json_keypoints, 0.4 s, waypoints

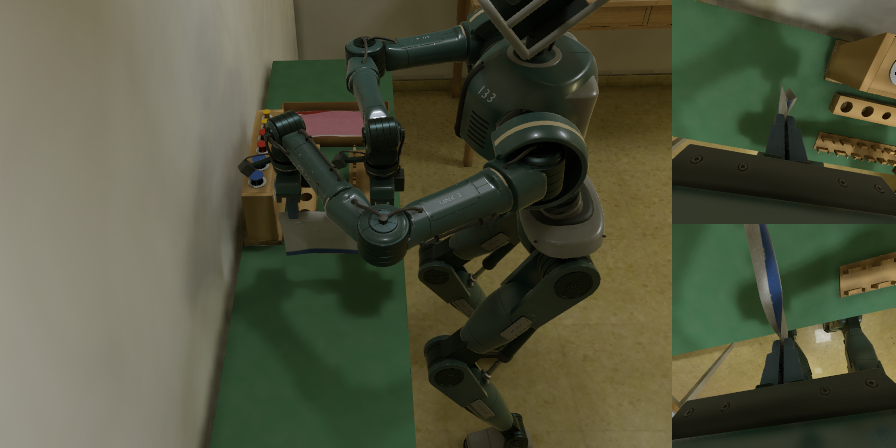R 323 137 190, 0 0 -100, 0 -100 0, 3. L 507 132 199, 1 1 -100, -1 -100 -1, 2. Base. Camera 350 1203 1195, 5 -72 -69, -100 -2 -4
{"right": {"points": [323.5, 137.0, 309.7, 323.1, 148.6, 189.7, 323.1, 125.9, 189.7]}, "left": {"points": [505.5, 130.7, 318.9, 506.7, 120.8, 198.8, 506.9, 143.0, 199.1]}, "base": [0.0, 0.0, 0.000]}

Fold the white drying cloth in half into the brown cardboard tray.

{"right": {"points": [323.8, 137.1, 309.5, 323.3, 147.6, 189.6, 323.3, 127.0, 189.5]}, "left": {"points": [505.7, 130.7, 318.8, 506.9, 120.8, 198.7, 507.1, 143.1, 198.9]}, "base": [0.3, -71.4, 0.000]}
